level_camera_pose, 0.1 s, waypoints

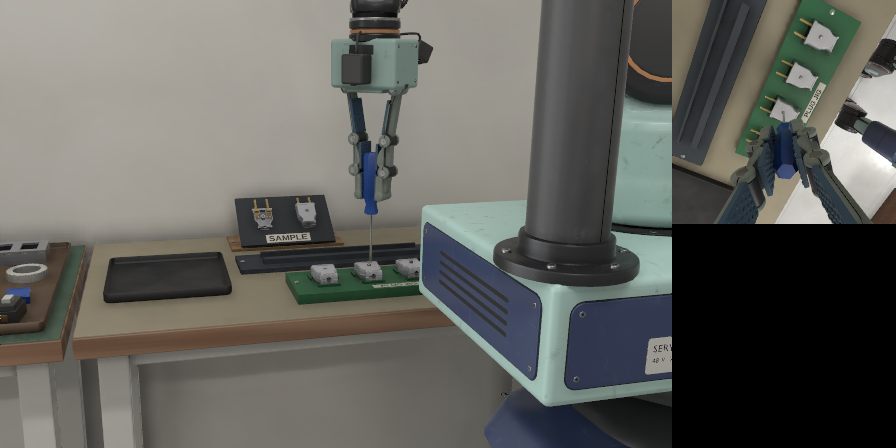R 49 188 951, 1 100 -1, 81 -1 -58, 17. Base. Camera 1179, 0 25 97, 100 -1 0
R512547488501600499581499442017 B500500500

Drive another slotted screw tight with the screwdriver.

R511547488502600500594498534000
